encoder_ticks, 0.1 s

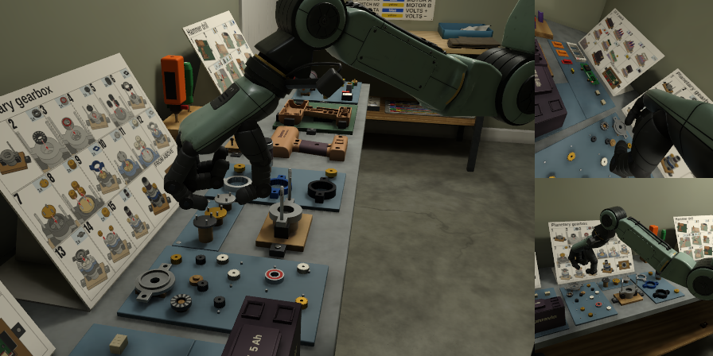R joints -7 20 96 -2 -79 3, 694 89 135, -1 -1 -100, 100 6 -1, 20, tips 22 28 128, 23 83 130, 8 52 90, -13 48 80. Torso joints 766. Camera 753 659 437, -19 -89 -42, -98 21 0
1965,2275,3137,2020,1145,2085,20,22,28,128,23,83,130,8,52,90,-13,48,80,766

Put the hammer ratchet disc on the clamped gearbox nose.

1978,2303,3017,2080,1243,1996,21,22,28,128,23,84,130,8,52,90,-13,48,80,766
